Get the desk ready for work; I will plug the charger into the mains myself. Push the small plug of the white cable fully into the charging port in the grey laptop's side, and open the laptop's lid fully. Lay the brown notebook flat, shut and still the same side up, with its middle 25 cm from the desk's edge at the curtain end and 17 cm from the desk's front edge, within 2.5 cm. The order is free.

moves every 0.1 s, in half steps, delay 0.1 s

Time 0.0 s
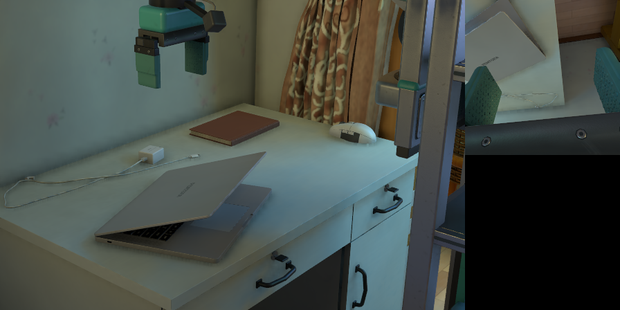C521 R482580538500600500438500421094e545517581

hold
R500506500
R500518500e500518500
R500534500e500536500
R500546500e500544500
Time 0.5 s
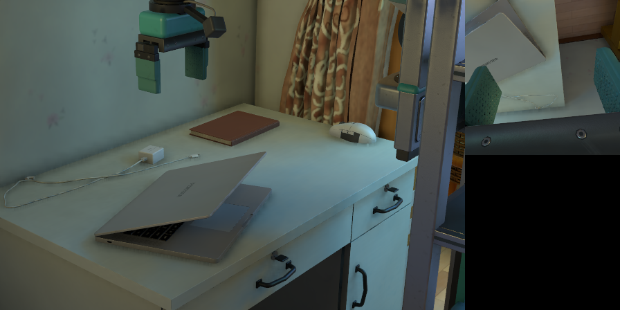C521 R481584538500600500438500421094e545521581

R500550500e500544500
R500546500e500542500
R500544500e500542500
R500538500e500540500
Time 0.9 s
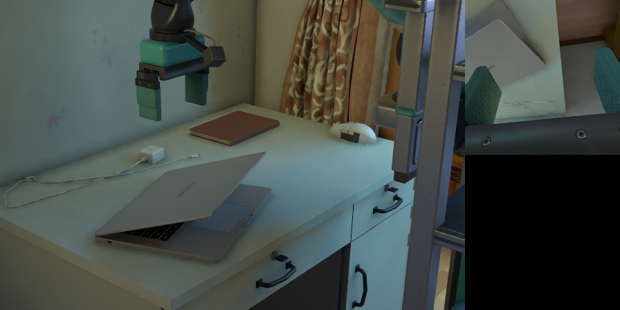C521 R482595538500600500438500421094e545530581

R500526500e501538502
hold
hold
hold
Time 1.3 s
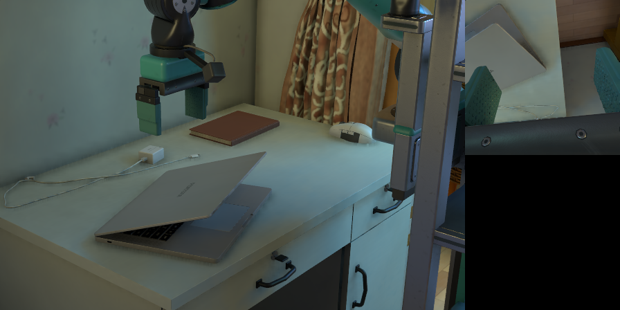C521 R482598538500600500438500421094e545535581

hold
hold
R502506515500504500462
R505512535500510500500
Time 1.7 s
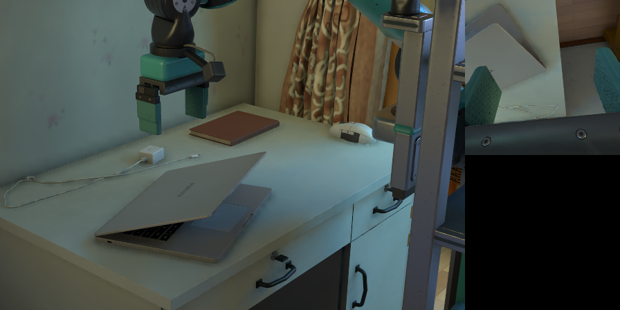C521 R482599539500600500437500422093e546535581

R507518561500516500500
R510526584500522500500
R513530600500526500500
R512532603500528500500
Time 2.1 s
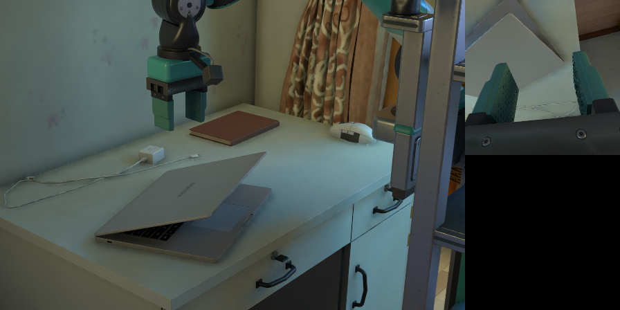C521 R484604556500600500426500433056e549527590

R514530602500528500500
R513532605502528499500
R513532605502528499500
R511532601500526500500
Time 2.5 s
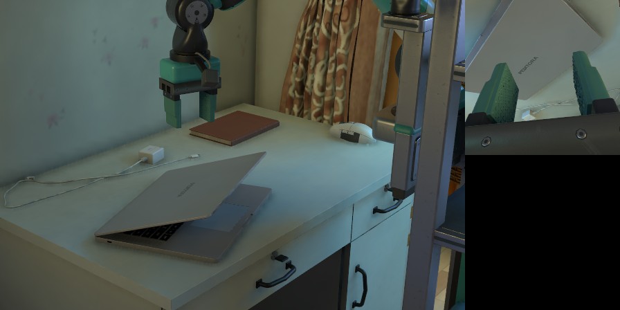C521 R486610576500600500415500448056e550523598

R514530602500526500500
R513532605500528500500
R513532605503528501500
R512532603503528501500
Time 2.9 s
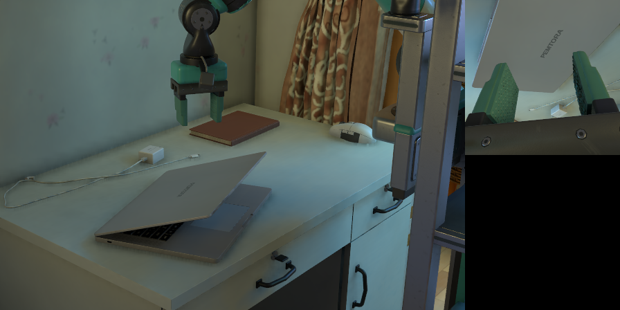C521 R489618601500600500405500469056e551521610

R512530603500528500500
R514532602500528500500
R514532602500528500500
R512532603502526499500
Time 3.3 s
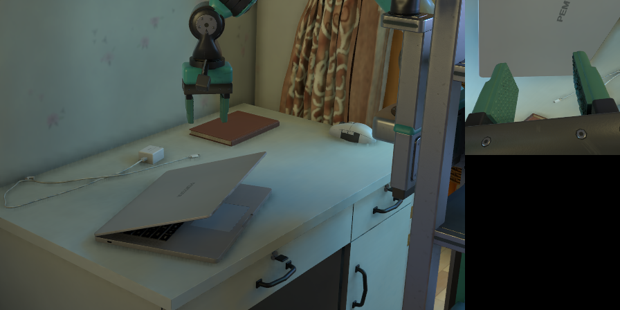C521 R492624621500600500401500488056e550521618

R512532603502526499500
R514532602500528500500
R515532604500528500500
R513530605500528500500
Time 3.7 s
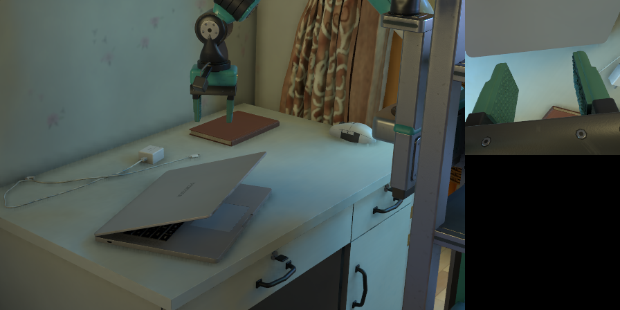C521 R495632644500600499400500508056e547524630

R511532601501528502500
R512532603503528501500
R512532603502526499500
R513532605500528500500
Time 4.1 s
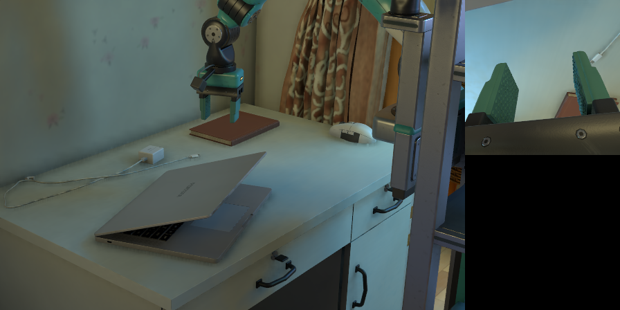C521 R498639669500600500405500531056e544531646

R513532605500528500500
R513532605500528500500
R512532603502528499500
R513532605503528501500
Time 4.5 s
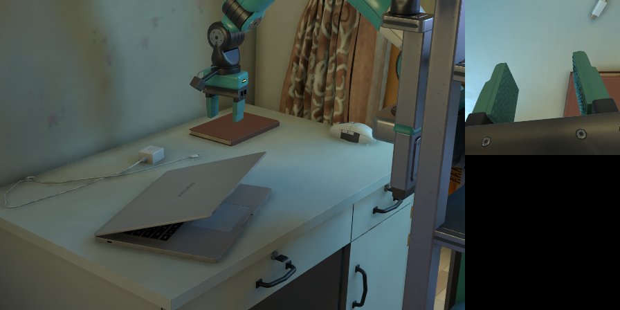C521 R501646692500600499414501551056e544540660

R514532602501528502500
R513532605501528502500
R511530601500526500500
R512530603500526500500
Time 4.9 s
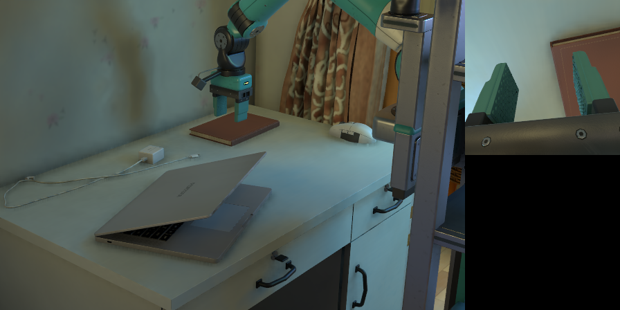C521 R503653715500600499426500568056e545553673

R514532602502528499500
R513532600502528499500
R510532592501524502500
R509532579501520502500
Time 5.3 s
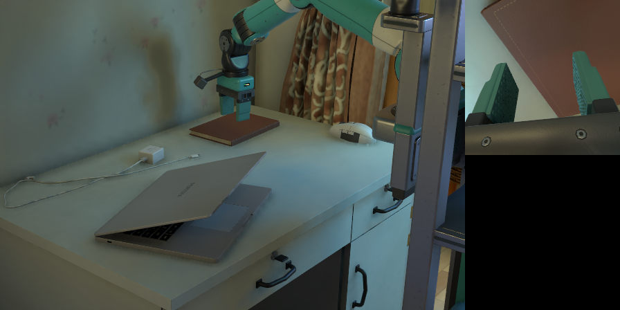C521 R506659735500600500440501580056e547566682

R506532551501514502500
R502532527502508499500
R499528510
R499526503
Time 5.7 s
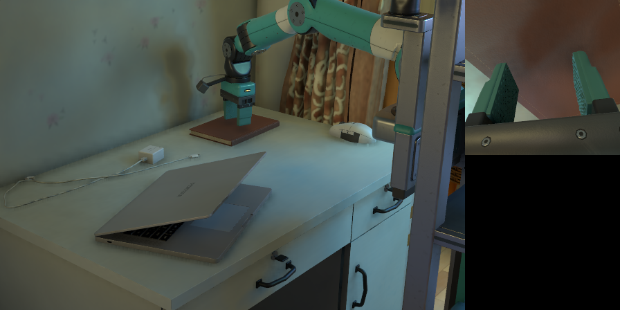C521 R507667744501600500447500585056e548583688

R500520500
R499514498
hold
R499512498500500500500
hold
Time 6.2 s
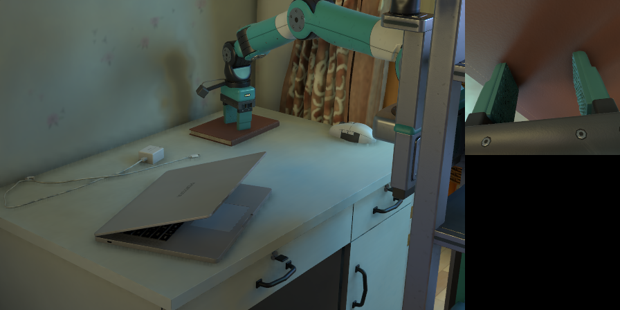C521 R507669744500600500447500585056e549584688

hold
R507512493
R514512484
R530512469
R542512455
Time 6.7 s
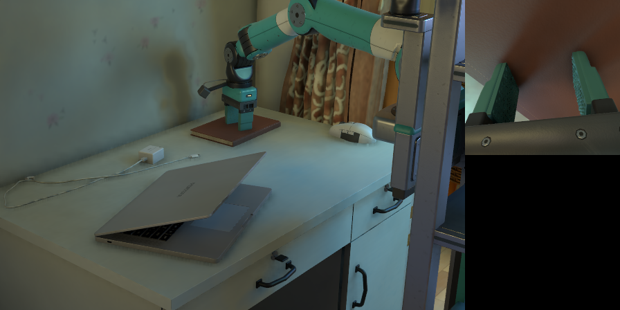C521 R509669743500600500447500585056e549582688

R556512442
R562512438
R568512432
R567512430
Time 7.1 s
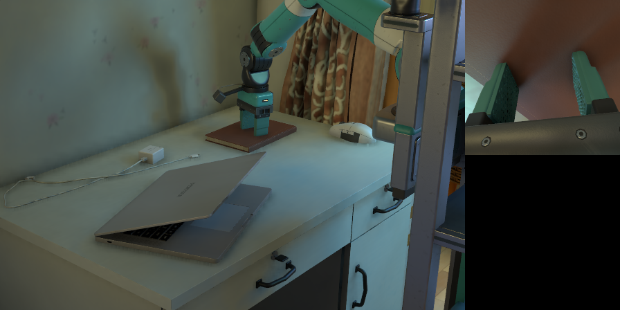C521 R522669730500600500448499585055e553563685

R567512430
R567512433
R567512430
R565512431
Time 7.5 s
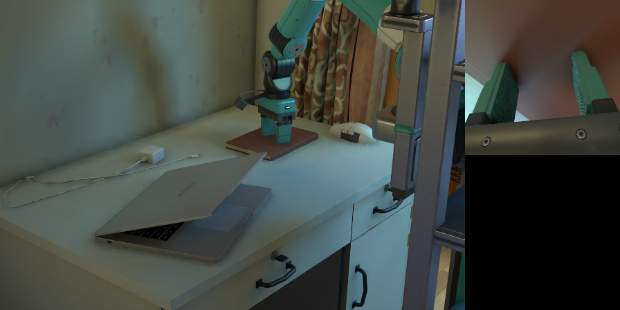C521 R533669718500600500448500585055e556554683

R567512430
R567512433
R568512432
R567510433
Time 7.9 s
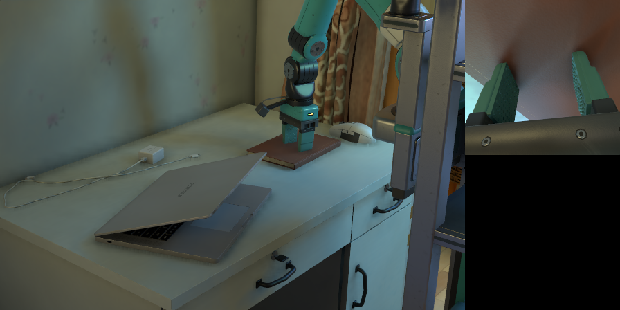C521 R549669703500600500448500585055e562545681

R558510438
R552510447
R537510461
R525510472
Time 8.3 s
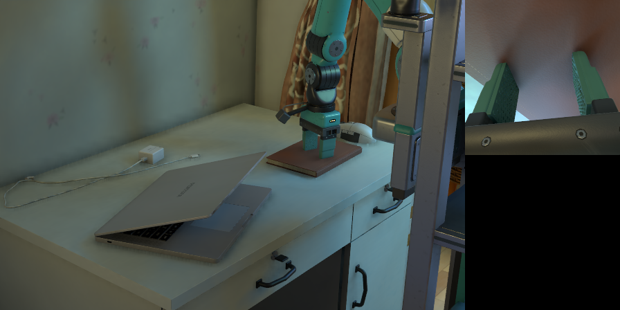C521 R558669693500600500448500585055e565542681

R514510484
hold
hold
hold
R504502495
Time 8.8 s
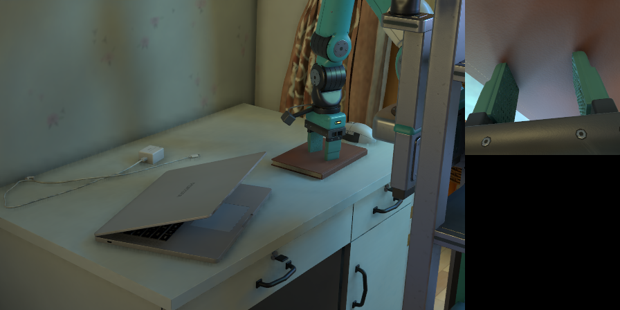C521 R560669691500600500448500585055e566542681

R500492496
R483476499
R460464499499500503484
R429466499
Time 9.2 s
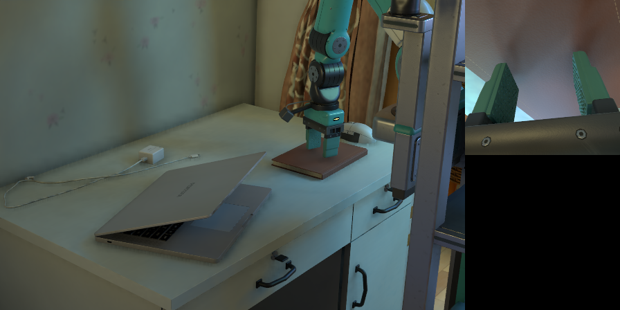C521 R556664691499600500448500585055e565538677

R404472501498500504500
R392482501496500505500
R388486501496500505500
R388494501498500504500
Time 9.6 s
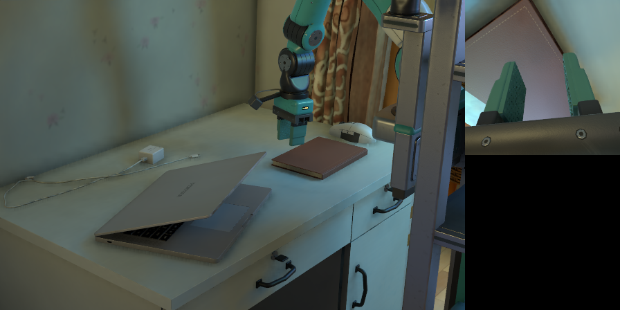C521 R534660691497600497448500585040e556538670

R383500502499500506500
R383504502497500507500
R385502501497500507500
R385502501497500507500
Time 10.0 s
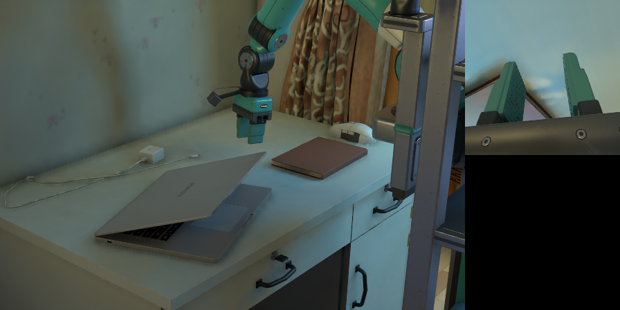C521 R508660691493600496448500585040e545545667

R386504503497500507500
R389504503497500507500
R395502502
R423502501499500503500
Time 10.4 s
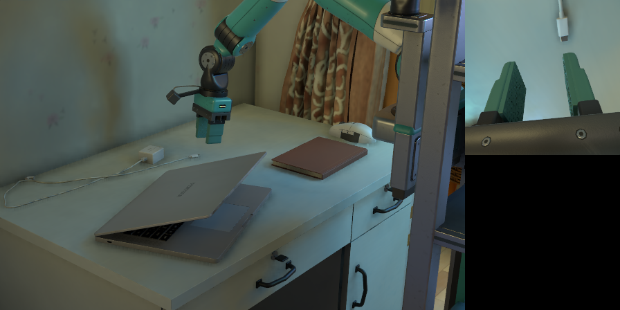C521 R484660692490599493448500585040e536556665

R448502499498500504500
R477500500
R494500501
hold
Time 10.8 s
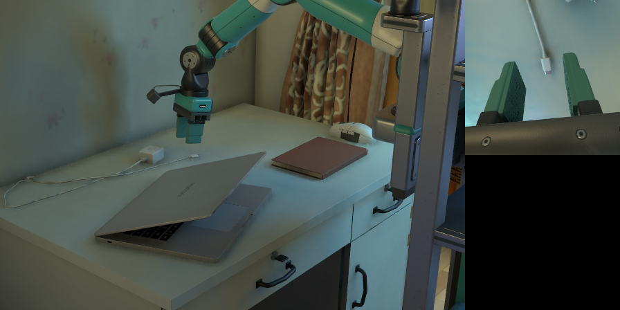C521 R477661692488599492448500585040e533560664

hold
R500508500500498500477
R500518500
R500532500
R501540502
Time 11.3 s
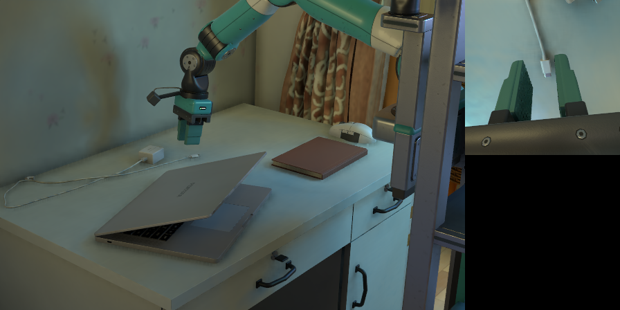C521 R477663692488599492447500585017e533563665

R503536501
R501524502
R500518500
R500516500
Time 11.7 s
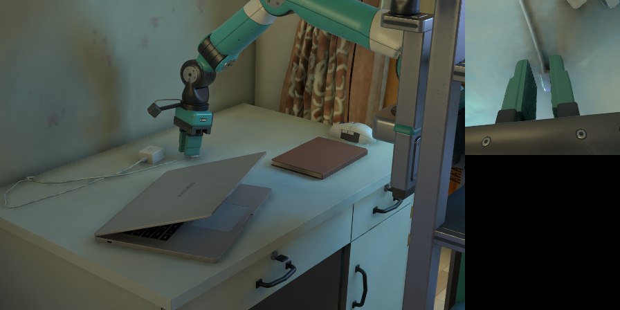C521 R478670692488599492447500585017e531568666

R500510500
hold
hold
R500500500500498500493
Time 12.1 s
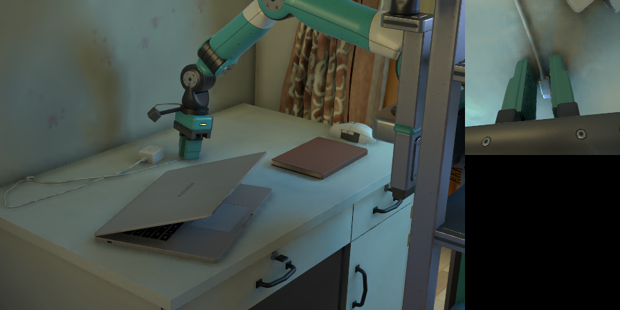C521 R478672692488599492447500585017e531569666

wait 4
R500504500
R500508500
R500510500
R500510500500500500494
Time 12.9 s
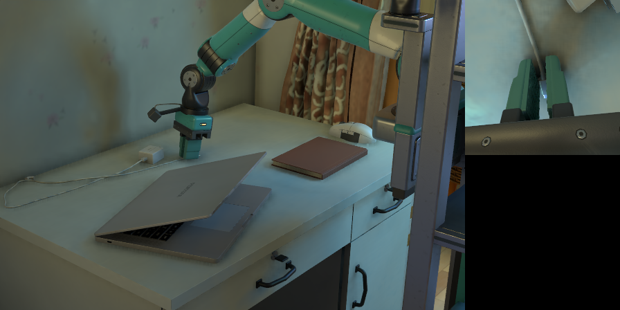C521 R478672692488599492446500584011e531569666

R500510500500500500494
R500510500500500500494
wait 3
R500504500
R501494497
R499474487
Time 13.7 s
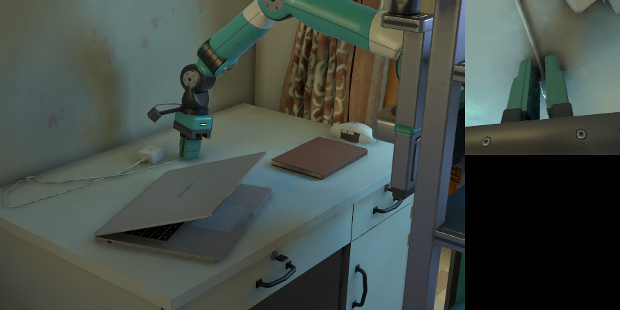C521 R478672692488599492446500584010e531568666

R493454474500496500500
R488444451500492500500
R486440431500490500500
R483442416500488500500
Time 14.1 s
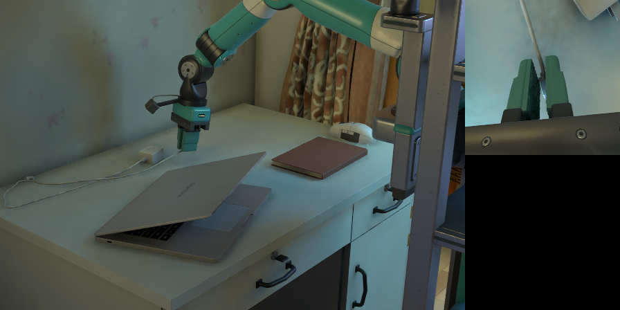C521 R476662684488599492443500582010e531557659

R482450410500486500500
R479466402500486500500
R480484399499486498500
R478492393499484498500
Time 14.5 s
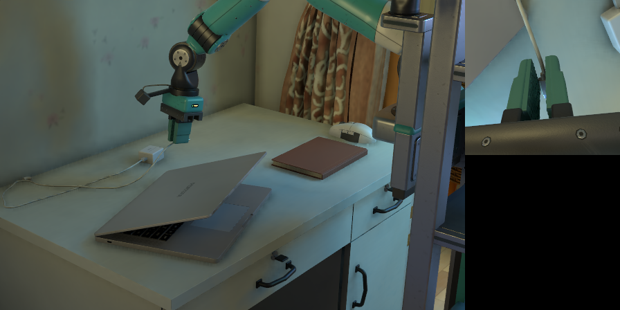C521 R472653664489599491435500576010e530549646

R479496395500484500500
R477496392498484501500
R478496393498484501500
R478498396500484500500
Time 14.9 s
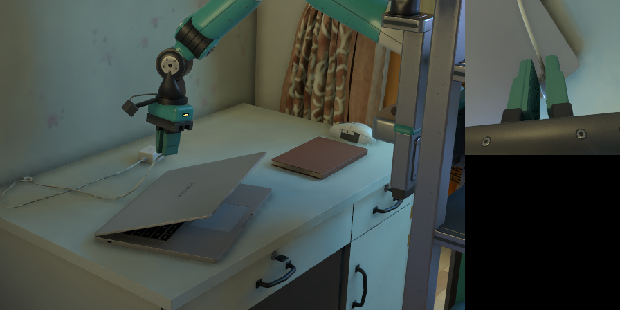C521 R467652640491599490426500568010e526548634

R478500393500484500500
R478504393500484500500
R478504393500484500500
R479506395500484500500
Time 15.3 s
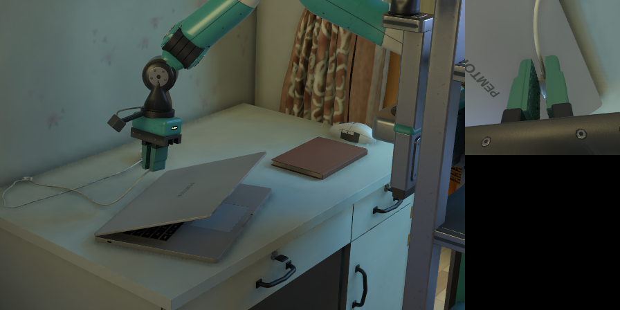C521 R462652617492599489419500558010e523550620

R479508395498484501500
R479506395498484501500
R478506393500484500500
R478506396500484500500
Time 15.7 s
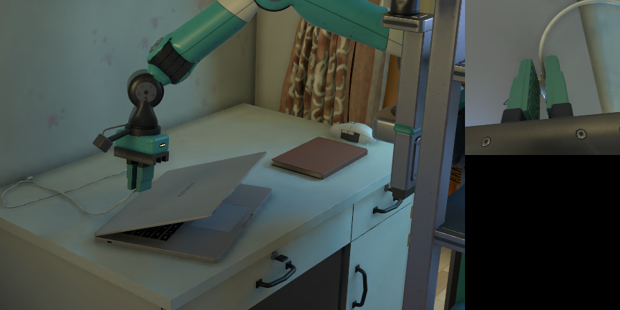C521 R458653593493599488412500548010e521556607

R480512399498484501500
R483520409498486501500
R485528422500488500500
R486536440500492500500
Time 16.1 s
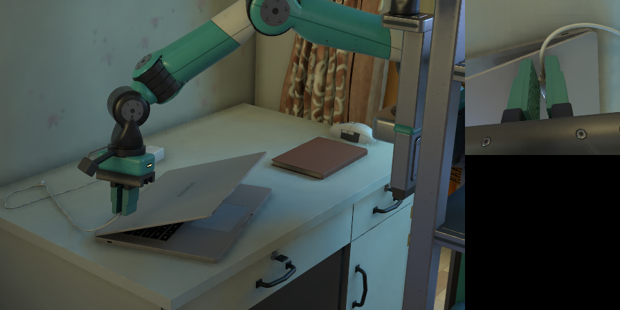C521 R454657573495599487407500537010e519567597

R491542451500494500500
R493536466498494501500
R497520480
R499510491
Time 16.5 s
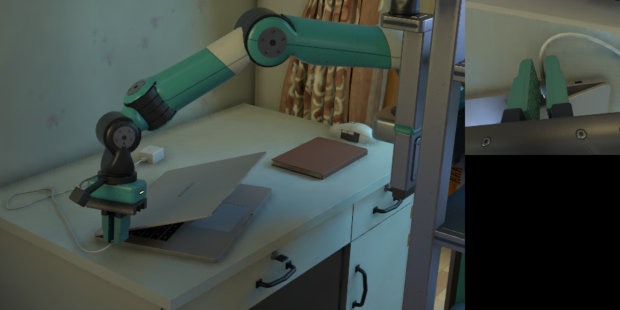C521 R452664563496599487406500533010e518577592

hold
hold
R500498500
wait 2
R493504504
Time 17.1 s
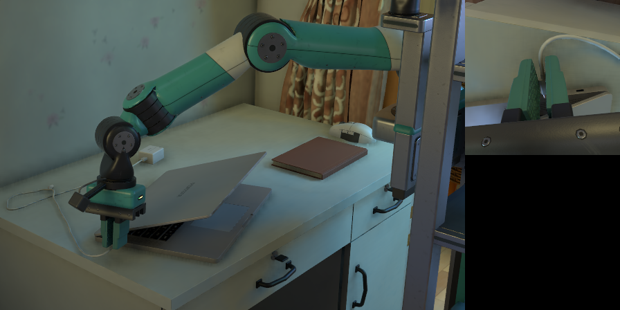C521 R452665562495599487406500533010e518577592

R486510511
R477520519
R472524522
R473524524
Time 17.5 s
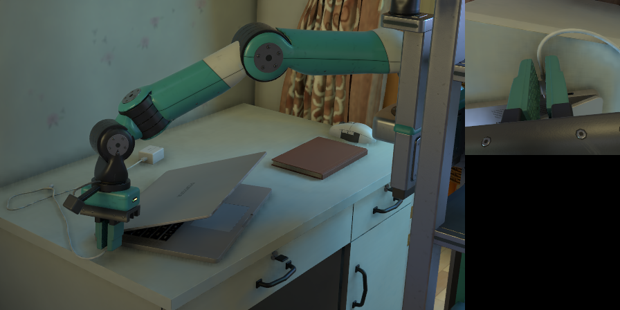C521 R447669566496599487406500533010e516585595

R479518520500498500500
R490510514
R495504508
R498500504
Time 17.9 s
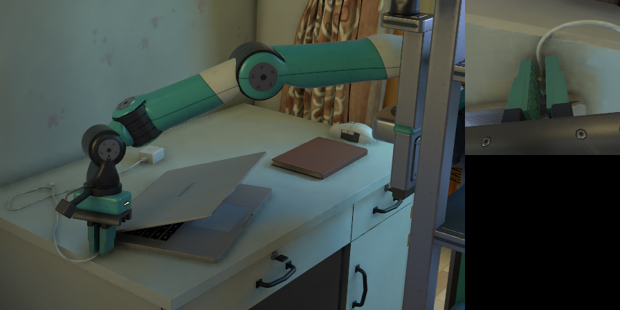C521 R444671569496599487405500532010e515592597

R500502504
R502500503
R502500503
R499502503
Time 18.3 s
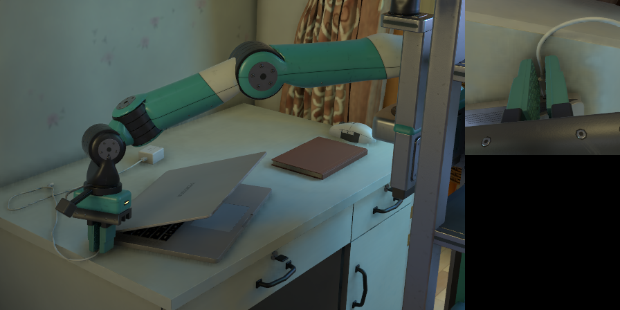C521 R444671570496599487405500532010e515591597

hold
R501502502
R504500502
hold
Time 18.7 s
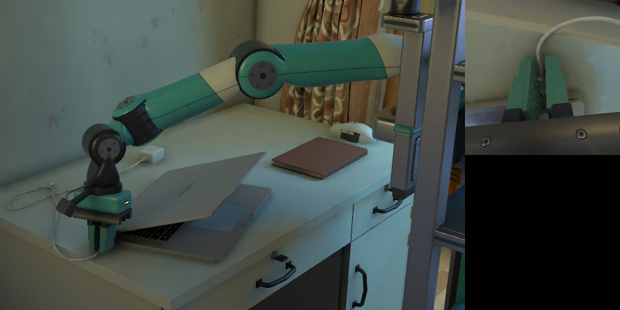C521 R445671570496599487405500532010e515590597

R501502502
R502502503
hold
R500502504
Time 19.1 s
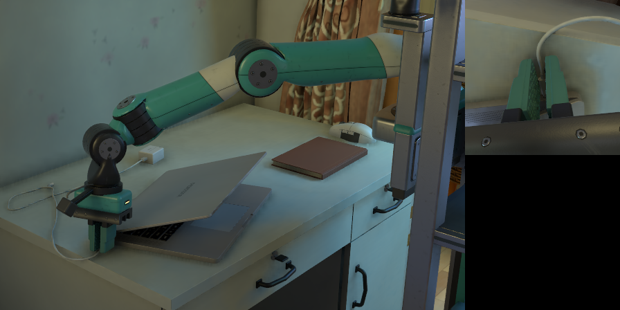C521 R445671570495599486405500532010e515590597

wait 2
R500504504
R501506506
R504510510
R506512513
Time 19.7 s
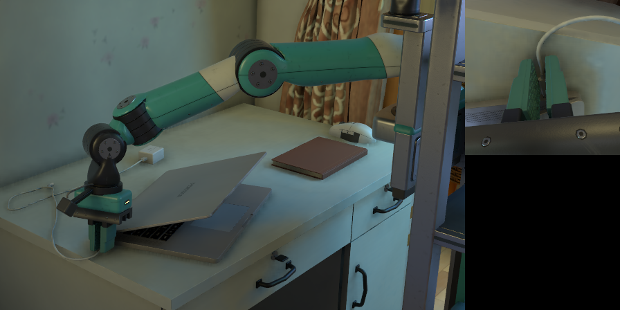C521 R445671570495599486405500532010e515590597

R505512516500502500500
R506512517
R507512519
R507510519
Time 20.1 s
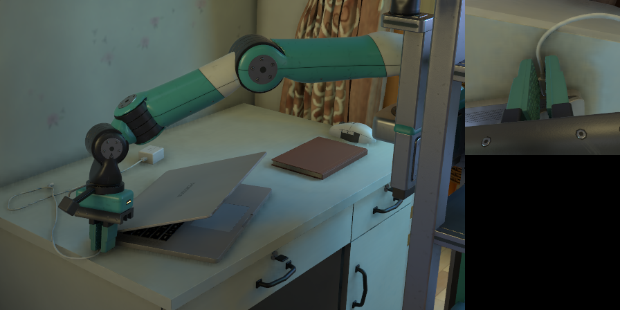C521 R445671571494599486405499532011e515588598

R507510519
R507512519502502496500
hold
hold
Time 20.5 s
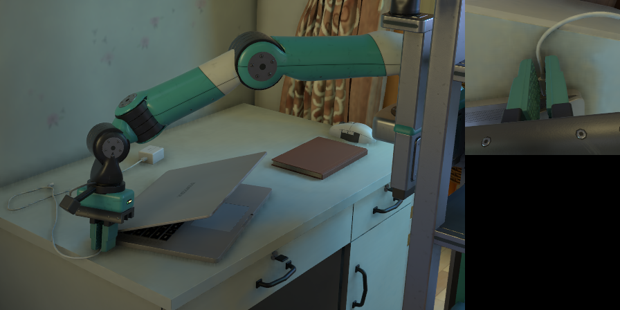C521 R445671571494599485405499532010e515587599

R506510517
R507510519
R507510522
R508510521
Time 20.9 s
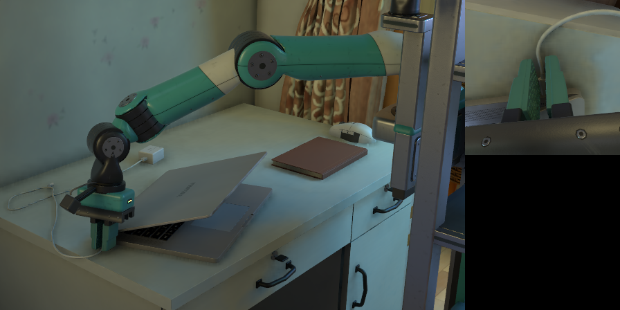C521 R445671572494599485405499532010e515587599

hold
hold
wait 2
R503506508502500499500
R501500502500500500516
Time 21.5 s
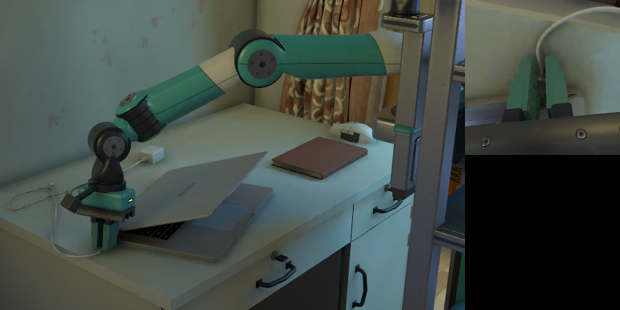C521 R445671573494599485405499532010e515586599

R500500500
hold
R504502502
R503500501
R501488497
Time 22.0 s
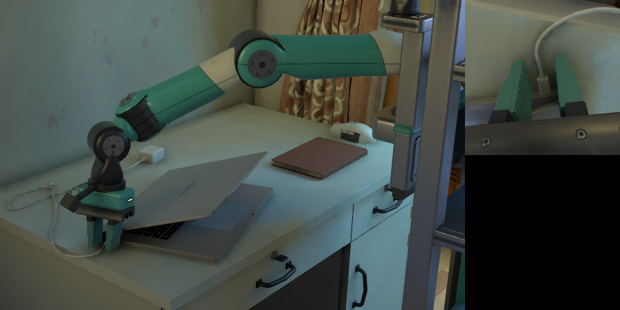C521 R445671573494599485405499532026e515586599

R500474496
R499454498500498500500
R498444504500496500487
R501452532497488499500
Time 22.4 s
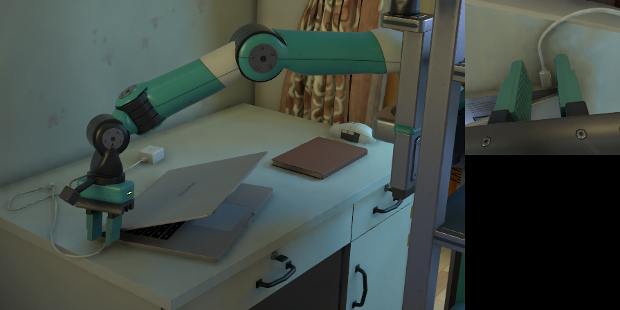C521 R445664572494599485405499531026e515580599

R507466564494478499500
R514482588493472500500
R518492597491468501500
R526498602488468500500
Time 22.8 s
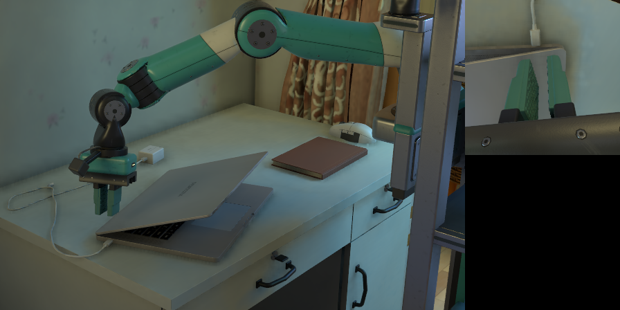C521 R447658587497598480401500515013e515571612

R530500597488470503500
R538498599486468504500
R541496592485468507500
R547494591482470509500
